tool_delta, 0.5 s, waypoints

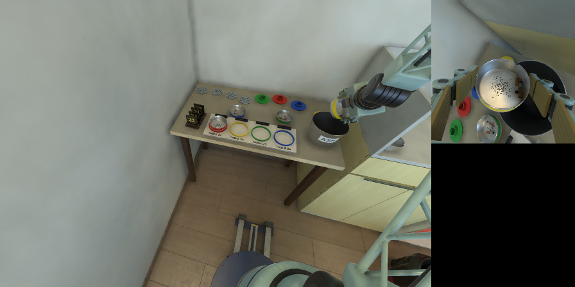R 624 537 644, 34 71 62, 14 61 -78, 99. Base. Camera 758, 0 79 62, 100 0 0

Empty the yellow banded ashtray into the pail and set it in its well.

R495506501507502561489
